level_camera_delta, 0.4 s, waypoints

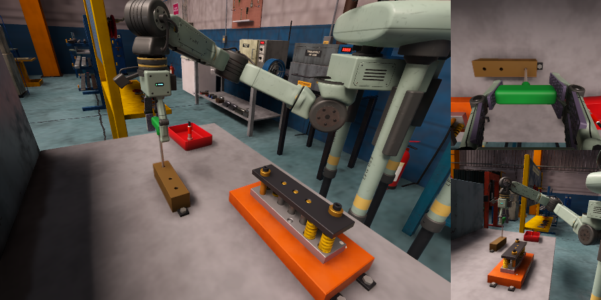R -161 212 524, 0 100 -1, -50 0 87, 74. Base. Camera 364, 1 45 89, 100 -3 0

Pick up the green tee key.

R509451493501485500488 B500500500
